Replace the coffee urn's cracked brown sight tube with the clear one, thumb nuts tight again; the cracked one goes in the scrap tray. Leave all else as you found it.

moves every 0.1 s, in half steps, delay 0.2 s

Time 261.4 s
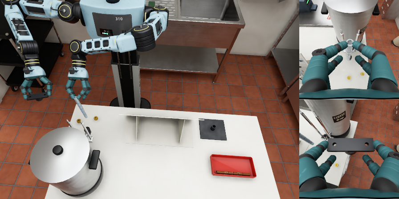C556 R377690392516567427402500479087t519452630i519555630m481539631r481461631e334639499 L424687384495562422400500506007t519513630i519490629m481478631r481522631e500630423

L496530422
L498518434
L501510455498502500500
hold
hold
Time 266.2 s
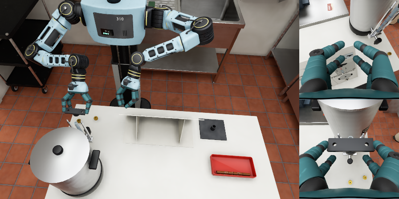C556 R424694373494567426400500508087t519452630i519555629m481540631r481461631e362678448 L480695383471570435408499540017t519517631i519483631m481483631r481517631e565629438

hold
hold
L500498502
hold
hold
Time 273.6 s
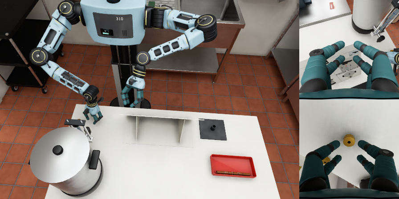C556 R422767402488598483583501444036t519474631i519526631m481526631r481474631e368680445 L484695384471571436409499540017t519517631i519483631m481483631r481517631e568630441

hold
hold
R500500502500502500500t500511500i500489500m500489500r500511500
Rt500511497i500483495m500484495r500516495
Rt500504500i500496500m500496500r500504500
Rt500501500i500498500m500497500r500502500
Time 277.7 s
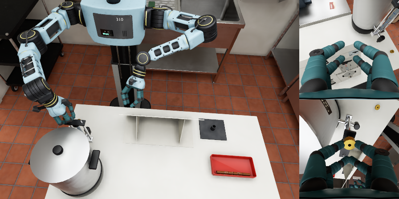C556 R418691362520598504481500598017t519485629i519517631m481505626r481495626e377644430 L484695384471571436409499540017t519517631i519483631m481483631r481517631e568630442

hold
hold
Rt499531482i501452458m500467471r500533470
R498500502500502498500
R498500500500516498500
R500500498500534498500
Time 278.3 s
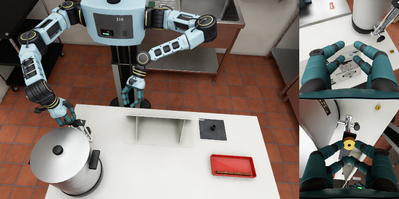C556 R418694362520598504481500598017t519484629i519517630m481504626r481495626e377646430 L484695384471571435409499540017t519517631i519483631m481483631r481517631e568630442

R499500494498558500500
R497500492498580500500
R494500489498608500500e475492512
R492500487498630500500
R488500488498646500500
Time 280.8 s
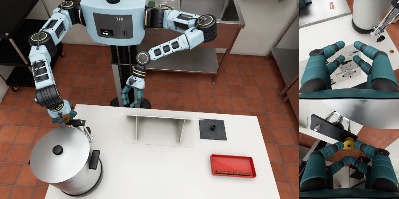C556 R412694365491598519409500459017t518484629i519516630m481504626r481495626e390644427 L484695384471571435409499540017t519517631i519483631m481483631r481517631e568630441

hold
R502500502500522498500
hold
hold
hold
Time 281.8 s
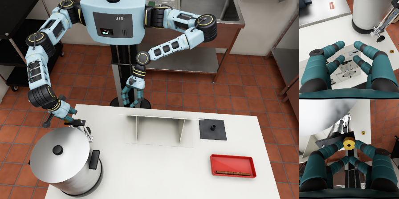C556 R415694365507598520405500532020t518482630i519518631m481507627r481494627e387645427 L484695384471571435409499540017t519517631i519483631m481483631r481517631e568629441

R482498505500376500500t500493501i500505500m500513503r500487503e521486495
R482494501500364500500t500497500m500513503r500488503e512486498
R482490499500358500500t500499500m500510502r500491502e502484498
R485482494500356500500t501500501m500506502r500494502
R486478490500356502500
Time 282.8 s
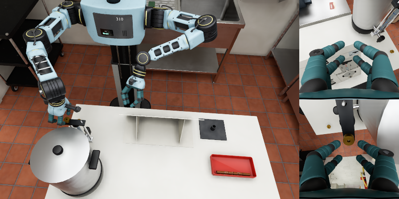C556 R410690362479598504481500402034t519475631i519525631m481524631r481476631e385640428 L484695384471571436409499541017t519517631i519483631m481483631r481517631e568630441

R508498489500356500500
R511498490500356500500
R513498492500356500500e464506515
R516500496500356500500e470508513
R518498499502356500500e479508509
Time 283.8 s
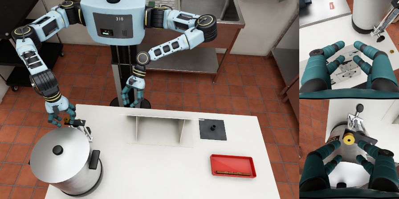C556 R415689357506598481596500529034t519475631i519525631m481524631r481476631e371641433 L484695384471571435409499540017t519517631i519483631m481483631r481517631e568630441

R509516519500356500500
R507524521500356498500e530514483
R503526520500364500500
R502518516500402500500
R499508510500446500500
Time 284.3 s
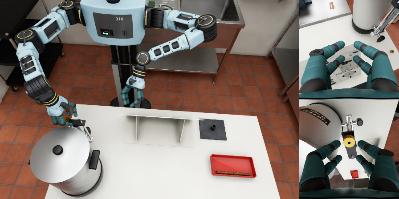C556 R418691360520598495525500597034t519475631i519525631m481524631r481476631e373645432 L484695384471571435409499540017t519517631i519483631m481483631r481517631e568630441

hold
hold
hold
hold
R501500504
Rt500506499i500495500m500495500r500505500
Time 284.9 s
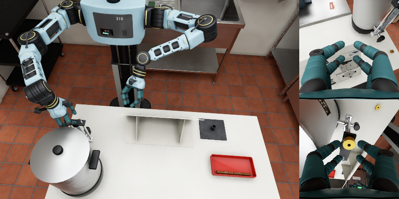C556 R418694362520598504481499598034t519475631i519525631m481524631r481476631e377646430 L484695384471571435409499540017t519517631i519483631m481483631r481517631e568629441

R501498504500502500500i500490500
R499498504500504500500t500505500i500494500m500495500
R499498504500506500500t500504500i500496500m500495500r500505500
R498498502498508500500t500502500i500501500m500495500
R500498502498512500500t500507498i500489497m500490497r500510497
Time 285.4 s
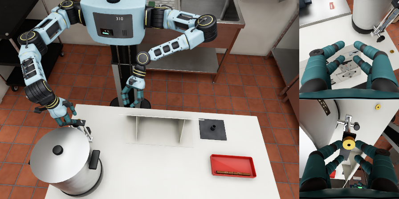C556 R418694362520598504482499598023t519480631i519519631m481520631r481480631e377646431 L484695384471571436409499540017t519517631i519483631m481483631r481517631e568629441

R500498500500520500500t500523489i500465481m500468482r500532482
R500498498500542500500t500535477i500451459m500455461r500545462
R499498494500570500500t500536476i500451456m500463465r500537465
R497498490498604500500t500532480i500453462m500468472r500532473e479498509
R492498489498630500500t499531481i500454463m500469473r500531474e475492512
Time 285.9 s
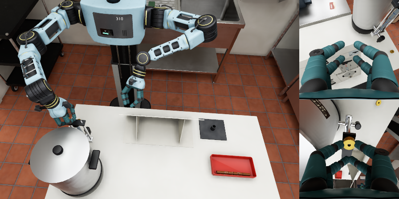C556 R418694361520598501499500600017t519484630i519517631m481504626r481495626e375646431 L484695384471571436409499540017t519517631i519483631m481483631r481517631e568629441

R488496490498646498500t499530482i500454464m500469474e477488511
R486496490498652498500r500531475e489486506
R483496492498656498500e500484500
R481496497500656500500
R482496501500656500500i500455465m500470475r500530476
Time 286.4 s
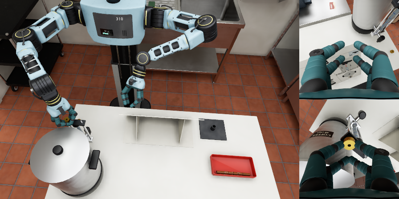C556 R416694358512598483580500560017t518484630i519517631m481504626r481495626e370644433 L484695384471571436409499540017t519517631i519483631m481483631r481517631e568629441

R481498505500656500500t501530483
R481496509498656500500
R482496513498656502500e540490484
R487498518498656502500t500529483e548488481
R489498520500656500500
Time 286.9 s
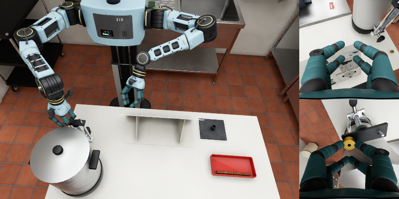C556 R412694357493598481593500464017t519484630i519517631m481504626r481495626e373642432 L484695384471571436409499540017t519517631i519483631m481483631r481517631e568630442

R493498521500656500500
R495496523500656500500
R502498524500656502500
R506498523500656500500t499530482i500455464m500469474r500531475e548508485
R509498521498656500500e543502488
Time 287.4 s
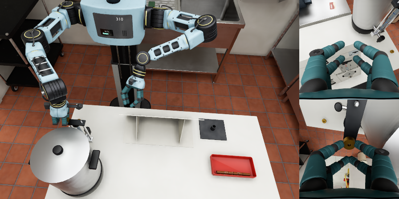C556 R409694361479598501498500400017t519484630i519517631m481504626r481495626e382642429 L484695384471571435409499540017t519517631i519483631m481483631r481517631e568630441

R513498518498656500500
R515496516498656500500t501531482i500454463r500531474
R518496513500656500500
R519498507500656500500t501531481i500454462m500468473r500532473
R519498503500648500500
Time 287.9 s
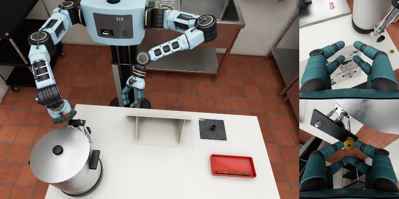C556 R411694365489598517415500448017t518484630i519517630m481504626r481495626e389643427 L484695384471571435409499540017t519517631i519483631m481483631r481517631e568630441

R512498502500608500500
hold
hold
hold
hold
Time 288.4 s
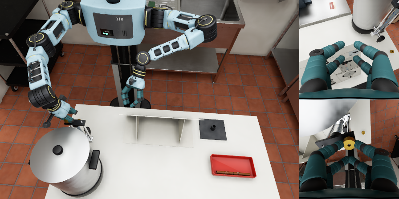C556 R415694365507598520406499535017t519484630i519517630m481504626r481495626e387646427 L484695384471571435409499540017t519517631i519483631m481483631r481517631e568630441

hold
hold
R499496504
Rt499531481i500453461m500468472
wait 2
R497496507498496500500t500517492i500472485m500482488r500518488
R497496507498486500500t501500500i500501500m500500501r500501500
R493496507500460500500t501498500i500502500m500502500r500498500e514492500
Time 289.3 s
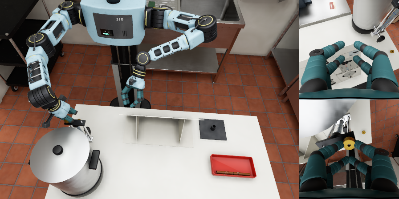C556 R415694365507598520407500536017t519484630i519517631m481504626r481495626e387646427 L484695384471571436409499540017t519517631i519483631m481483631r481517631e568630441

R489496506500430500500t500497500i500504500m500504500r500496500e524490496
R484496504500398500500t500494500i500505500m500510501r500490501e526490496
R482498503500376500500t499493501i500505500m500513503r500488503e522488497
R484496500500364500500m500513503r500488504
R483492496500358500500t499499501m500509503r500491503
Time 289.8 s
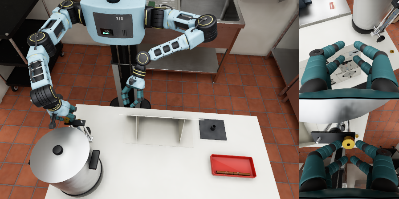C556 R413693366499598521400500495028t519477630i519522631m481512627r481488627e388644427 L484695384471571435409499540017t519517631i519483631m481483631r481517631e568629441

R485482492500356500500t500501500m500506502r500494502
R486478490502356500500r500496501
R490476489502356502500
R492480487502356502500e473484510
R498488486500356500500m500501500e465484511
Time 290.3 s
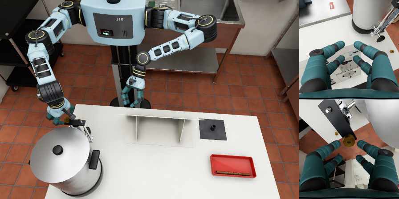C556 R410691363482598510452500412033t519475631i519524631m481523631r481477631e387642427 L484695384471571436409499540017t519517631i519483631m481483631r481517631e568630441

R500494486500356500500
R504498487502358500500
R508498489502358500500
R511498490502356500500
R513498492500356500500e466506513
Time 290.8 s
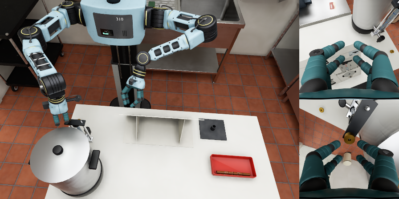C556 R410689360481598491541500409033t519475631i519524631m481524631r481476631e379639430 L484695384471571436409499541017t519517631i519483631m481483631r481517631e568630441

R516498496500356500500e468504515
R518500499500356500500e477506509
R519500503500356500500e481512509
R517500506500356500500e490514503
R516498510500356498500e498512498
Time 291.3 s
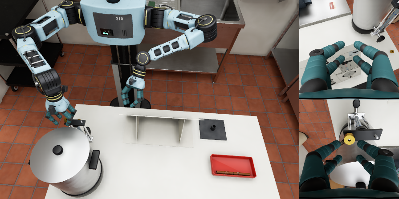C556 R413689358499598479600501499033t519475631i519524631m481525631r481476631e372640433 L484695384471571436409499541017t519517631i519483631m481483631r481517631e568629441

R514500512500356500500
R513506516500356500500
R511516519500356500500
R507524519500356500500
R503524520500364500500e536514483
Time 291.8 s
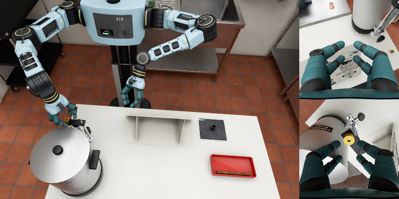C556 R417690359517598489553500585033t519475631i519524631m481525631r481476631e371643433 L484695384471571436409499540017t519517631i519483631m481483631r481517631e568630441

R500518516500402500500e528506488
R500508512500446500500
hold
hold
hold
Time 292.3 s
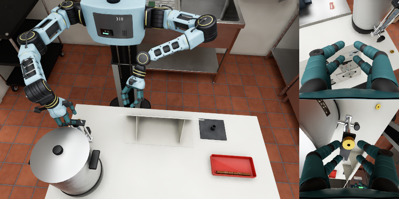C556 R418694362520598504482500598033t519475631i519524631m481525631r481476631e376646431 L484695384471571436409499540017t519517631i519483631m481483631r481517631e568629441

hold
R500500500500502500500t500510500i500495500m500495500r500505500
R500500500500504500500
R500500500500506500500t500505500m500495500
R500500502500508500500t500498500i500496500m500495500r500504500
R501500504500512500500i500496500m500495500r500504500
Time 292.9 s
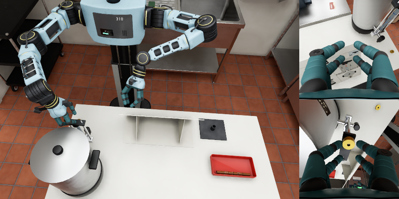C556 R418694362520598504482500598024t519481631i519521631m481521631r481479631e376646431 L484695384471571436409499540017t519517631i519483631m481483631r481517631e568629441

R500500502500522500500t500502500i500499500m500499500r500501500
R500500498500544500500t500519493i500476489m500477489r500523489
R499500492498570500500t500533481i500457470m500459470r500542470
R497498490498602500500t500540472i500450453m500455456r500546456
R492498489498628500500t500535477i500452459m500466469r500534469e475494512
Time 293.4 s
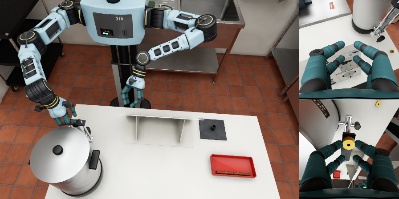C556 R418694362520598502495500600019t519482631i519518631m481513629r481487629e376646431 L484695384471571435409499540017t519517631i519483631m481483631r481517631e568629441

R490496489498646498500t500532479i500453462m500468472r500532472e481484509
R486496490498654498500t500532481i500454464m500469474r500531474
R483496492498656498500t500531481i500455465
R481496497500656498500m500470475r500531475
R480498501500656500500t500531482i500456466r500530476
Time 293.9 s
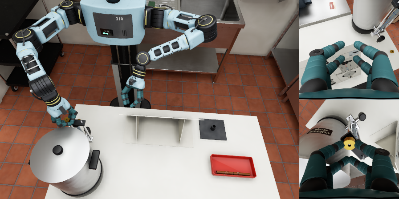C556 R416694358514598485573500568017t519484630i519517630m481504625r481495626e371645433 L484695384471571436409499540017t519517631i519483631m481483631r481517631e568630441

R481498505500656500500t500530482i500455466m500470476e528484488
R481496509498656500500
R484496513498656500500
R486496516498656502500
R489498520500656500500
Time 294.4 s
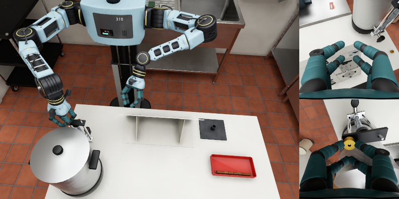C556 R412694357495598480597500475017t519484630i519517630m481504626r481495626e373642432 L484695384471571436409499540017t519517631i519483631m481483631r481517631e568630441

R493498521500658500500e554498482
R495498523500658500500
R501496522500656500500
R505496521500656500500
R509498519500656500500
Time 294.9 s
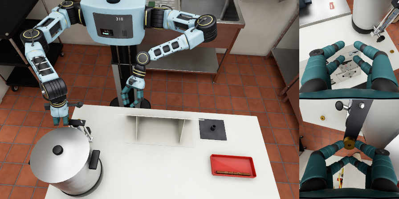C556 R409694361480598498509500400017t519484630i519517630m481505626r481495626e382642429 L484695384471571435409499540017t519517631i519483631m481483631r481517631e568630441

R511498519500656500500
R514498514500656500500e526506496
R518498511498656500500t500531482i500455465m500470475r500530475e510502497
R517498508498656500500e496502499
R517498504500648500500
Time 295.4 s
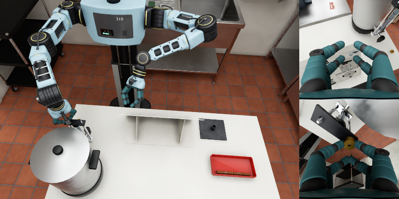C556 R412694365489598518415500448017t519484630i519517630m481505626r481495626e389644427 L484695384471571435409499540017t519517631i519483631m481483631r481517631e568630441

R512498502500608498500
R506498501500560498500
hold
hold
R499496504
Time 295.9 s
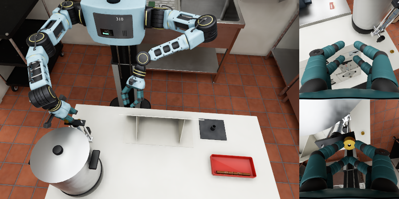C556 R415694365507598520406499534017t519484630i519517630m481505626r481495626e387645427 L484695384471571436409499540017t519517631i519483631m481483631r481517631e568630441

hold
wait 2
R497498505500494500500t500517493i500473487m500483490r500517490
R497498505500484500500t500501500i500501500m500499500r500499500
R493498505500458500500t500498500i500502500m500502500r500498500
R489498506498430500500t500496500i500504500m500504500r500497500
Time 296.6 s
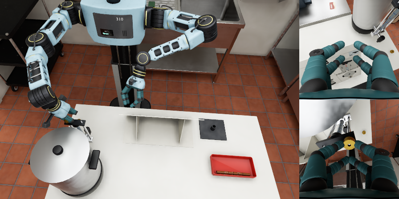C556 R415694365508598520407500536017t519484630i519517630m481505626r481495626e386645427 L484695384471571436409499540017t519517631i519483631m481483631r481517631e568630441

R484498504500400500500t500494500i500505500m500510502r500491502
R482498503500378500500t500493500i500505500m500513503r500488503
R484496500500364500500t499496500i500503500m500513503r500488503e514486498
R484490498500358500500m500509503r500491503
R485484494500356500500m500506502r500494502
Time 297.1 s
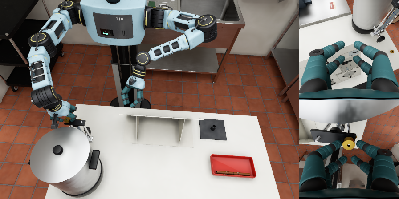C556 R413694365497598521401500485031t519477630i519523631m481514628r481486628e389645427 L484695384471571436409499540017t519517631i519483631m481483631r481517631e568630441

R486476490500356500500r500496501
R490476487500356500500t500501501
R492480487500356502500m500502500
R496488486500356502500e467486509
R500494486502356502500
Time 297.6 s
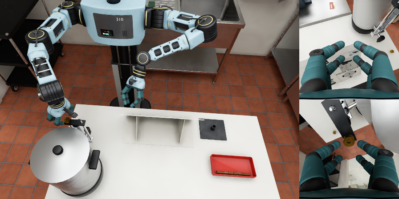C556 R410691363482598510452500412033t518475630i519524631m481523631r481477631e386641428 L484695384471571436409499540017t519517631i519483631m481483631r481517631e568630442

R504498487502356500500
R508498489502356500500
R511498490500358500500
R513498492500358500500e468502513
R516500496500358500500
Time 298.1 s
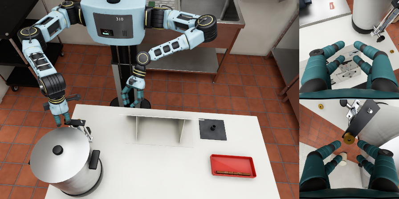C556 R410689359483598488559500419033t518476631i519524631m481525631r481476631e378640430 L484695384471571435409499541017t519517631i519483631m481483631r481517631e568630441

R518500497500356500500
R519498503500356500500
R517498506500356500500
R516498510500356500500e498508500
R514500512500356500500
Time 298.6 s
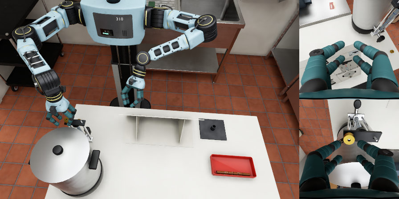C556 R414689357501598479600500509033t518476631i519524631m481525631r481476631e372642433 L484695384471571435409499541017t519517631i519483631m481483631r481517631e568630441

R513508516500356500500
R511516519500356500500
R507524521500356500500
R503524520500364500500e536514483
R500518516500402500500e530506485
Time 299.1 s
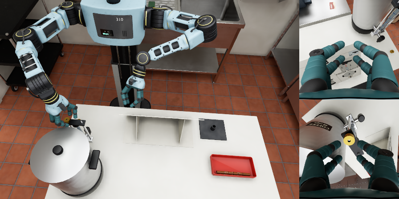C556 R417690359517598489553500585033t518476631i519524631m481525631r481476631e372644433 L484695384471571436409499540017t519517631i519483631m481483631r481517631e568630442

R499508510500446500500
hold
hold
hold
hold
